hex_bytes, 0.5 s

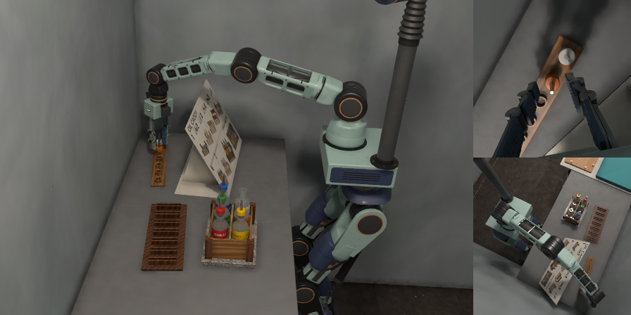R -261 1050 1859, -3 100 2, 67 0 74, 46. Base. Camera 1110, 2 51 86, 100 -4 0

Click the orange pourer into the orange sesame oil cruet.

7F88018B3800800800F43800800800
